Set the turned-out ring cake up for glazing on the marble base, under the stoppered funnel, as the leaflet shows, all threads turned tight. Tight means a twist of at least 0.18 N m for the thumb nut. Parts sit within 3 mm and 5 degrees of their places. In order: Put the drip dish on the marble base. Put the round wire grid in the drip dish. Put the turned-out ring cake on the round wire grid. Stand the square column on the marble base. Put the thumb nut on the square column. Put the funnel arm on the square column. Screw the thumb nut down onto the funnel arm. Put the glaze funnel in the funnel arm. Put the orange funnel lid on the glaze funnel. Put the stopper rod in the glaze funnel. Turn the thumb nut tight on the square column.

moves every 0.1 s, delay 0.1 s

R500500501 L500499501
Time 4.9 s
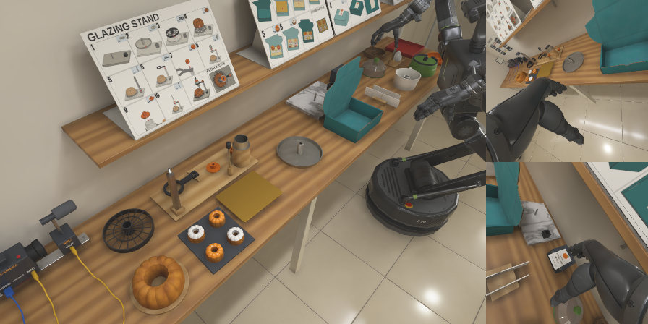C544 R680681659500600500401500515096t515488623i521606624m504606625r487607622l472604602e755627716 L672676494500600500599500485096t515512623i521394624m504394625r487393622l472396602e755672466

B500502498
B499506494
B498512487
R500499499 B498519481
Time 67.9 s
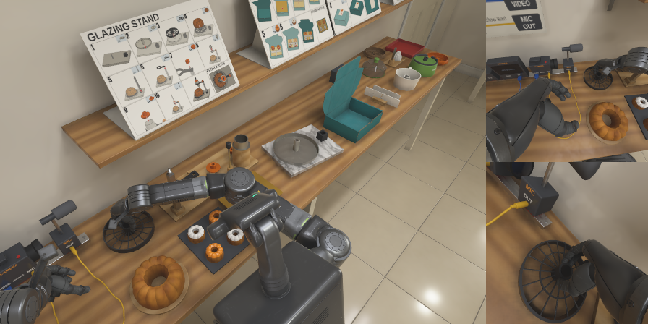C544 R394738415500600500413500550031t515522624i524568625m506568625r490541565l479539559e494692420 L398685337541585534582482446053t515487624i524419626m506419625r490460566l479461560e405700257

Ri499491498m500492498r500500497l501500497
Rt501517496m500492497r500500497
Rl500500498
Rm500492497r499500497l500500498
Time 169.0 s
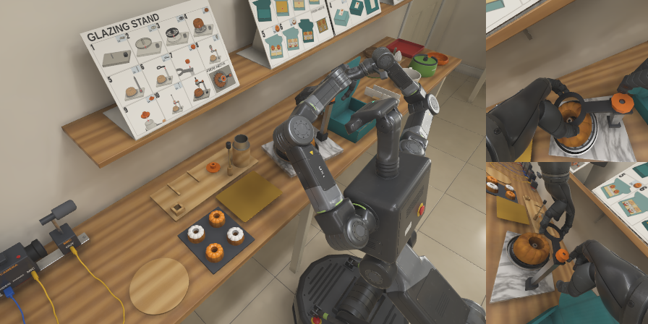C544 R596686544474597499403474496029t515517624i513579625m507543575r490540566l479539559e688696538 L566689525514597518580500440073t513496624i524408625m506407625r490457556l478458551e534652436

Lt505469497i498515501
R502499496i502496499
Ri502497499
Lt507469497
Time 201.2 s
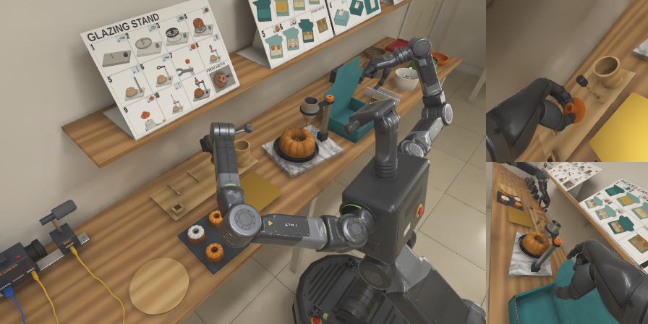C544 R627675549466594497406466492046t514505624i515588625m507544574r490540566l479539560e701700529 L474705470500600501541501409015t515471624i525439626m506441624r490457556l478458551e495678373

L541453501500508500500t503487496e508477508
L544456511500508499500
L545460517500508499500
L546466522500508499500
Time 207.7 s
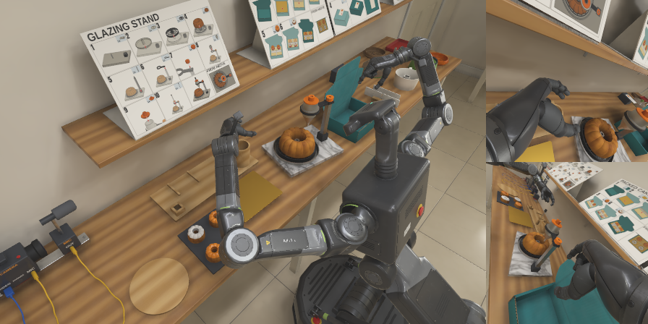C544 R627675549466594497406466492046t514505624i515588625m507544574r490540566l479539560e701700529 L497684482565544562569500427066t515494625i524413625m507413625r490460566l478461559e494692362

L463532478516486485500
L467536481516486486500
L472535485514488489500
L478532490511490491500
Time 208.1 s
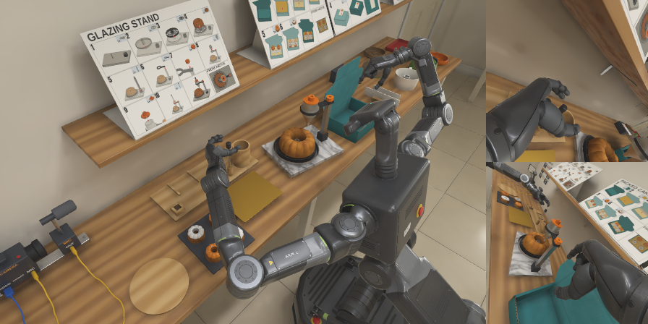C544 R627675549466594498406466492046t514505624i515588625m507544574r490540566l479539560e701700529 L482695475558515580581499442066t515494625i524413625m507413625r490460566l478461559e498704349

L485524493508493494500
L493514496505496497500
hold
hold
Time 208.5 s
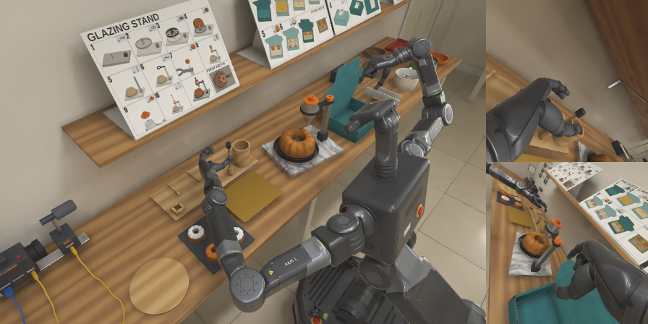C544 R627675549466594497406466492046t514505624i515588625m507544574r490540566l479539560e701700529 L475705472550501587587498450066t515494625i524413625m507413625r490460566l478461559e501714346

hold
hold
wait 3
L501500500
hold
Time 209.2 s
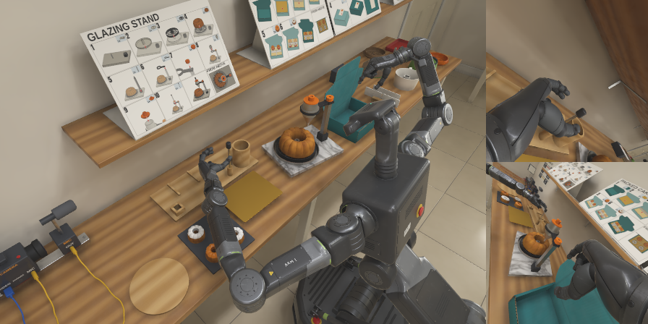C544 R627675549466594498406466492046t514505624i515588625m507544574r490540566l479539560e701700529 L475705472550500587587498450066t515494625i524413625m507413625r490460566l478461559e501714346

hold
hold
L504498504t500497500i500503500m499503500
L507498510t500495500i500505500m499505500
L509497514500500499500i500505500m500505500e495496509
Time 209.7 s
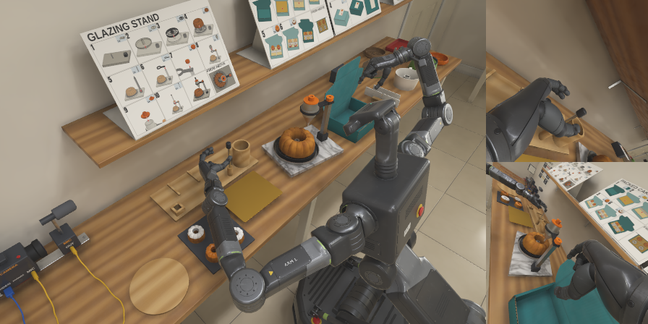C544 R627675549466594498406466492046t514505624i515588625m507544574r490540566l479539560e701700529 L475706473550500587587498450065t515494625i524413625m507414625r490460566l478461559e500714346

L509498515t500496500i500505500m500505500e494494511
L510498515t500496500i500505500m500505500e494491511
L509498514t500496500i500505500m500505500e494489511
L509498514t500496500i500505500m500505500e494488511
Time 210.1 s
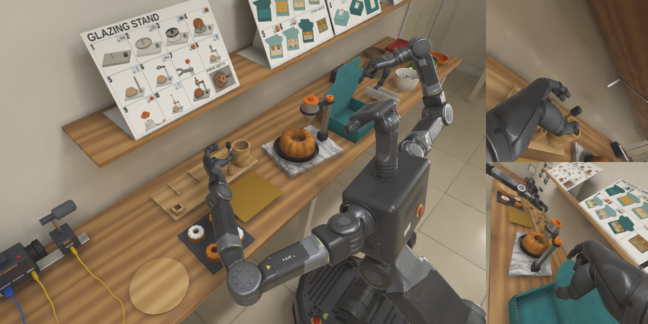C544 R627675549466594497406466492046t514505624i515588625m507544574r490540566l479539560e701700529 L479705479550500587587497450053t515488625i524420625m506420625r490460566l478461559e498712350

L508499513t500496500i500505500m500505500e495488510
L506499508t500496500i500505500m500505500e497491507
Lt500496500i500505500m500505500e499495503
L501499499t500496500i500505500m500504500
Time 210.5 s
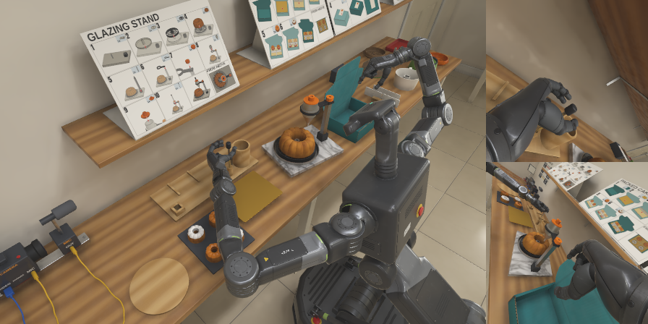C544 R627675549466594498406466492046t514505624i515588625m507544574r490540566l479539560e701700529 L481705484550500587587497450041t515483625i524427625m506427625r490460566l478461559e496707354

Lt500495500i500505500m500504500
Lt500495500i500505500m500504500
Lt500495500i500505500m500504500
Lt500495500i500505500m500504500
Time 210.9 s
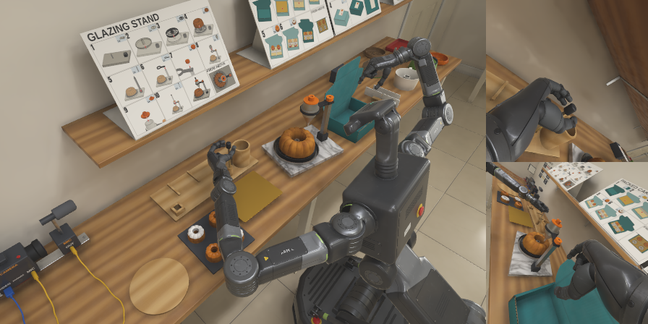C544 R627675549466594497406466492046t514505624i515588625m507544574r490540566l479539560e701700529 L482705484550500587587497450030t515478625i524433625m506432625r490460566l478461559e496707354

Lt500495500i500505500m500504500
Lt500495500i500505500m500504500
Lt499495500i500505500m500505500
Lt499497500m500505500
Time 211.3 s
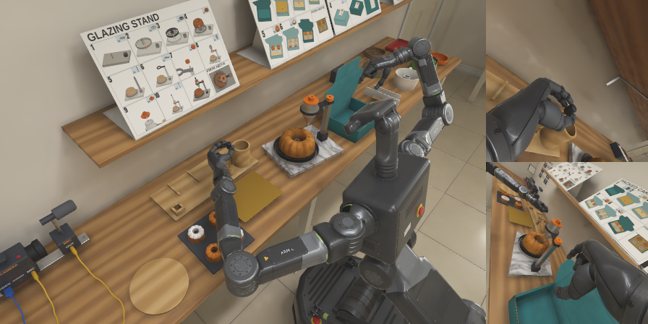C544 R627675549466594497406466492046t514505624i515588625m507544574r490540566l479539560e701700529 L482705484550500587587497450019t516472625i524439626m506437625r490460566l478461559e496707354

Lt500500499i500500499m500505500
Lt500493498i499503499m500501499
Lt501487496i499505498m500502498r500500498l501500498
Lt501482495i499508498m500505497r500500497
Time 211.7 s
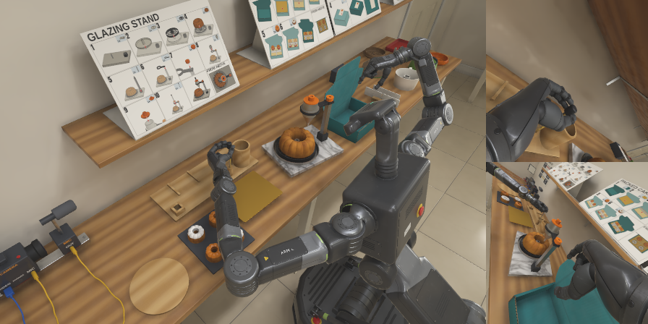C544 R627675549466594497406466492046t514505624i515588625m507544574r490540566l479539560e701700529 L482705484550500587587497450017t515472625i524440625m506440626r490460566l478461559e496707354

Ll501500497
Lt501485496r500500497
L500494499i498509497m499507497r500500497l500500498
L500484499l500500498
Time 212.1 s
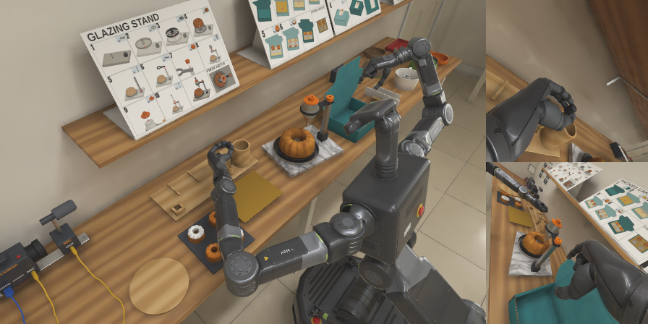C544 R627675549466594497406466492046t514505624i515588625m507544574r490540566l479539560e701700529 L482705484550500587587497450015t515470624i524440626m507440625r491460562l479460556e496707354

L500474499r500500497l500500498
L500468500
L503466501m500506497r499499497l500499498
L508465501500502500500
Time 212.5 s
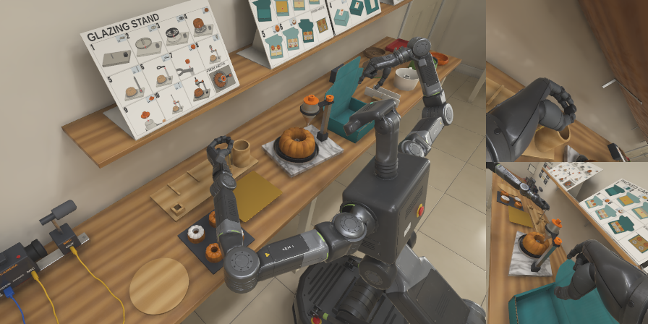C544 R627675549466594498406466492046t514505624i515588625m507544574r490540566l479539560e701700529 L481697484550500587587497450015t515470624i523441626m506440625r491460559l479460554e496700354

L519463503500503500500
L532462505500505500500t502485496r500499499l500499499
L542462507500505500500
L545463508500505500500
